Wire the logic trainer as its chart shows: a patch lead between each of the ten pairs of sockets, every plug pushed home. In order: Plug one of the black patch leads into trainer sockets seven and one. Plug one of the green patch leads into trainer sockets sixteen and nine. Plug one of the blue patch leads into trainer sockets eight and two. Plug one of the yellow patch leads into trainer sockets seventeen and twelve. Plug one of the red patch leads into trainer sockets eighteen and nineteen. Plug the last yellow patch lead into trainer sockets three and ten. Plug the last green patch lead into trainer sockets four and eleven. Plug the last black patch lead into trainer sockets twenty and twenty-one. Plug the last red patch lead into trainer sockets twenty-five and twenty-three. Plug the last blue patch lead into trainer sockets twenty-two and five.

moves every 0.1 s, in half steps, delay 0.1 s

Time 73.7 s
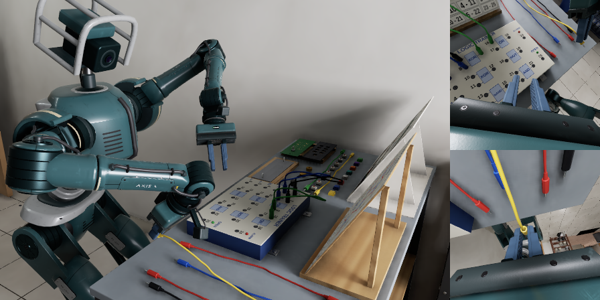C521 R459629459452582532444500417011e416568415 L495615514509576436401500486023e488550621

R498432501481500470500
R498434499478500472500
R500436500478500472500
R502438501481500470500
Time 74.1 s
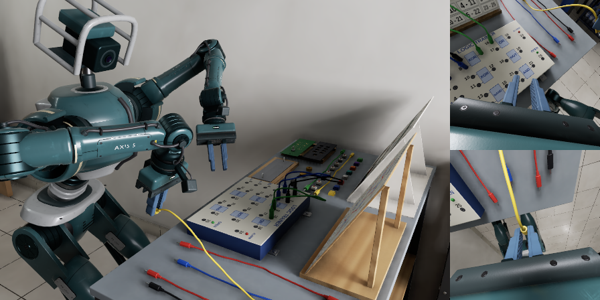C521 R458615460473595518444500417011e407562414 L495615514509576436401500486023e488550621

R505442497481500470500
R518446488479500470500e478474507
R535452476479498470500
R554462460479496470500
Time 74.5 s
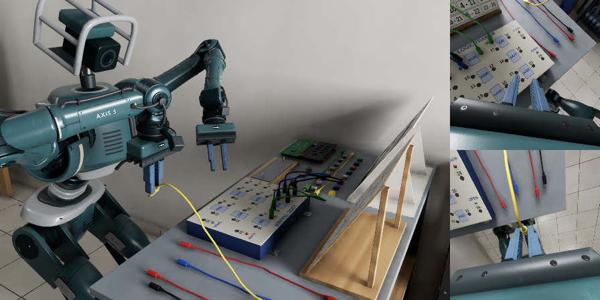C521 R460602458497600502444500417011e401557415 L495615514509576436401500486023e488549621

R569472450479494470500
R576478445481494470500
R577480443481492470500e504500501
R575480441481490468500
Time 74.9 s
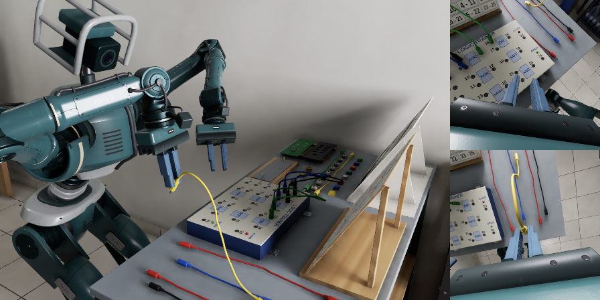C521 R475595448520597488447500415011e401556416 L495615514509576436401500486023e488549620

R577474441481490468500
R578470440483490471500
R575468441486488476500e508498502
R571472442492488483500
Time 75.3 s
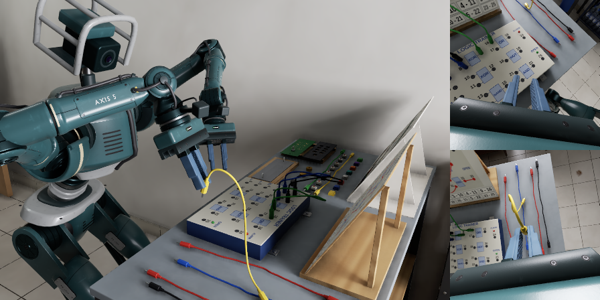C521 R492589436542588478454500411011e402557415 L495615514509576436401500486023e488550620

R564466446496490491500
R550450457499490496500
R532436471499488498500
R515438483498488499500
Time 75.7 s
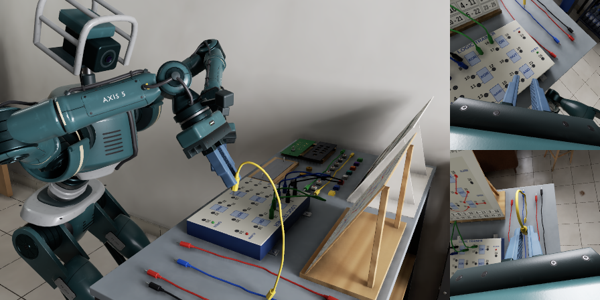C521 R506580424551583479462500408011e407555417 L495615514509576436401500486023e488549620

R504446491500490500500
R500450494500490500500e503480511
R499442498500488500500
R499426504500488500500
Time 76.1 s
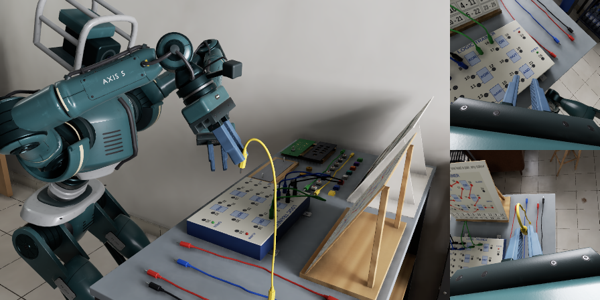C521 R508568422553583483470500405011e410551420 L495615514509576436401500486023e488549620

R499422512500490500500
R496440522500490500500
R494462530499490498500
R495482536499490498500
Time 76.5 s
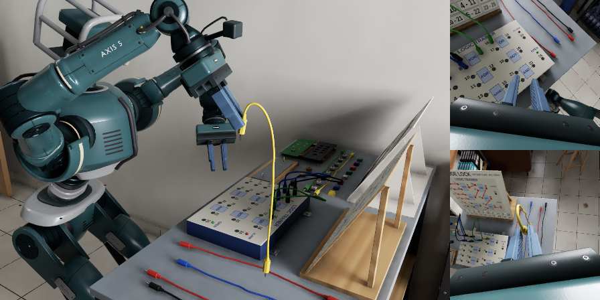C521 R507552424554583488478500402011e413546424 L495615515509576436401500486023e488549620

R497494545500488500500e497490505
R496500555502488501500e497490505
R496500565500488500500
R493500575500488500500
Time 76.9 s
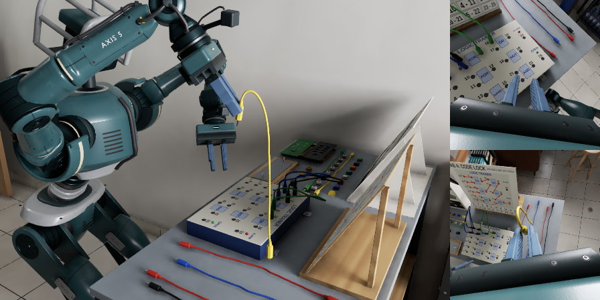C521 R506550434555583492487500401011e413544425 L495615514509576436401500486023e488549620

R493500583500488500500
R491500589500490500500e505484514
R492498593502490501500e508480518
R492498595502488501500e511480521
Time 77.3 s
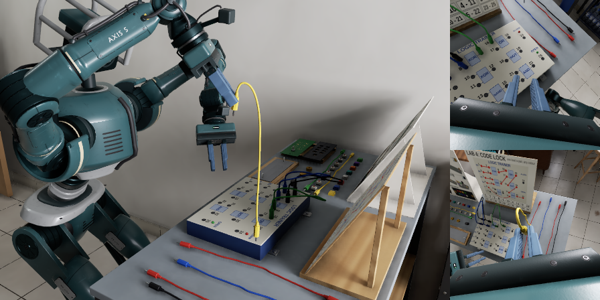C521 R504550452556583497495499400011e413542427 L495615514509576436401500486023e488549620

R493500597500488500500
R493500597500488500500
R492500593500488500500
R492500587500490500500e515478529
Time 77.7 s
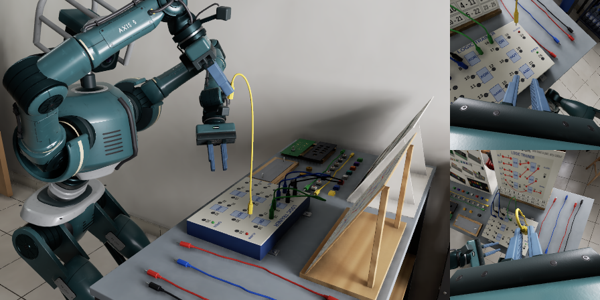C521 R502550473556583502504500400011e417537433 L495615514509576436401500486023e488550620

R493500581502490501500e515478531
R496498573502492501500
R496500565501492498500
R496502557
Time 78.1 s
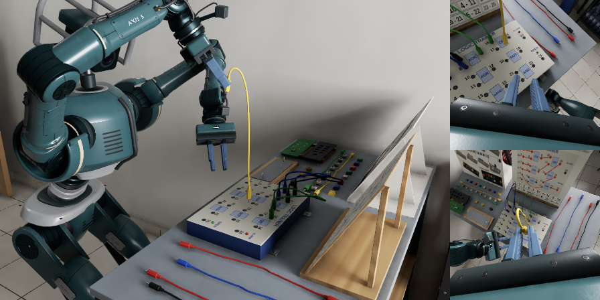C521 R501550491555583506511500401011e421533439 L495615514509576436401500486023e488550620

R496510548500498500500
R498522541
R498532532500498500500
R498536522e503500503
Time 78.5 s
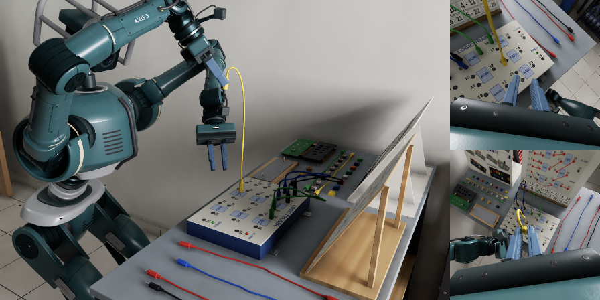C521 R500553502555583507513499401011e424531444 L495615515509576436401500486023e488550620

R498534514
R500528508
R499520502
R501512498
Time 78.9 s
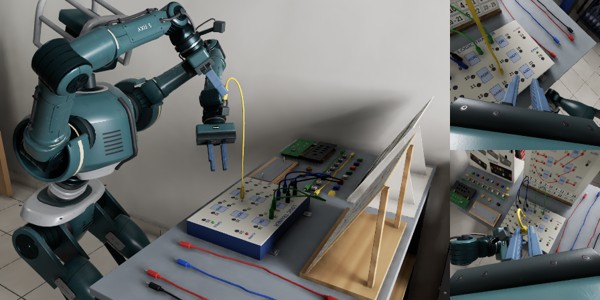C521 R500560506556583507514499401011e425532444 L495615515509576436401500486023e488550621

R501506498
R500502500
hold
hold
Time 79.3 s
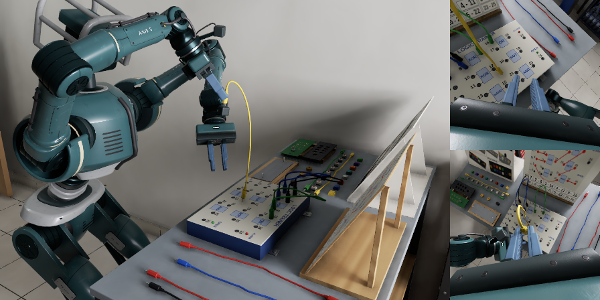C521 R500562506555583507514500401011e425532443 L495615514509576436401500486023e488550621

hold
L519514507500500500511
L540528514e510522511
L556542516e514532508
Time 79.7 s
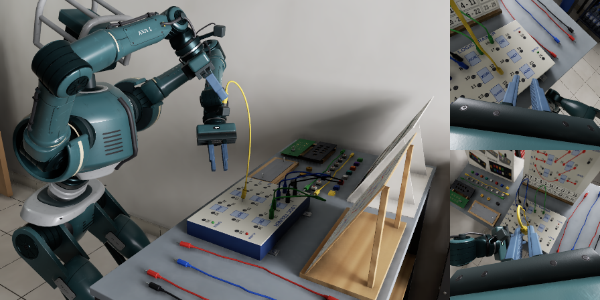C521 R499562506555583507514500401011e425532443 L497616515509576436401500486023e489551621

L559550511502500501500
L553554495
L540552479
L523538469
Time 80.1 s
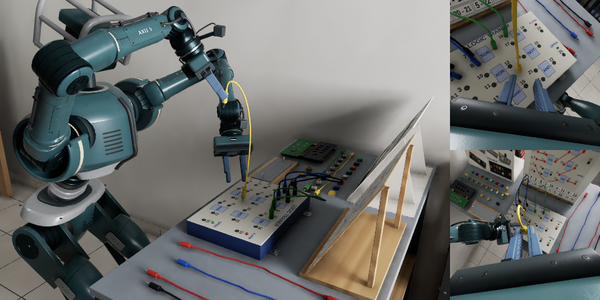C521 R500562506555583507514500401011e425532443 L509626517509577437401500486034e493559621

L510520468
L503508480
hold
L502498501
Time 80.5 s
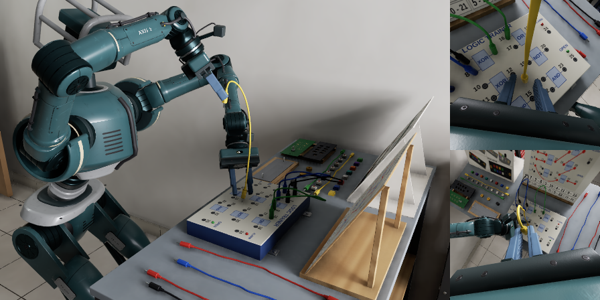C521 R500562506555583507514500401011e425532443 L512632511509577437401500486034e497562614

hold
L500500500500500500467
L500500500
hold
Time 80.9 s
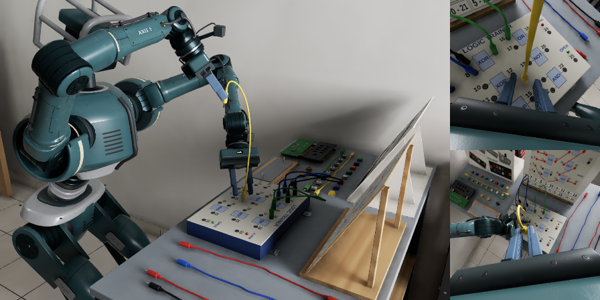C521 R500562506555583507514500401011e425532443 L512632511509577437401500486028e497562614

hold
hold
hold
R502504499
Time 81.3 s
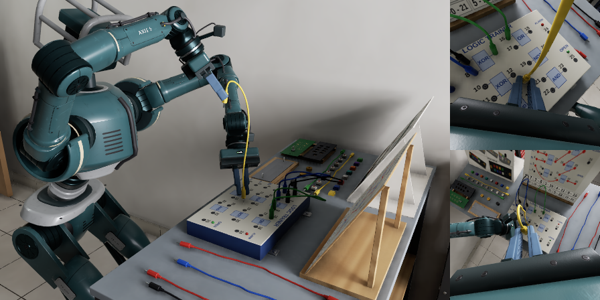C521 R500562506555583507514500401011e425532443 L512632511509577437401500486011e497562614

R510522492501500498500 L500494500
R521544485 L502488499
R528562480501500496500e507522481 L505484497498500499500e496492501
R533574477502500494500e507526479 L509482498
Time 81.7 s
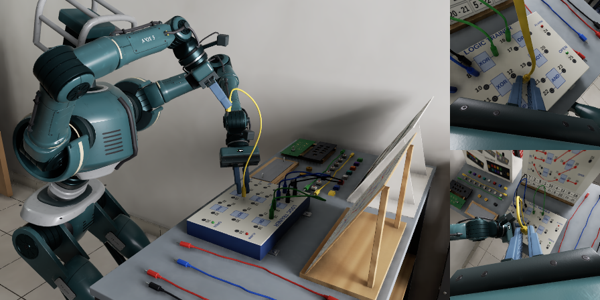C521 R503568504556582508514500401011e426534441 L513630510509577437401500486011e496561614

R535582476502500494500e514530477 L513482497
R538586475500500494500e518534478 L518484494498500499500
R538586475500500494500e519534482 L520492493
R535586478502500494500e519534484 L520498493496500499500
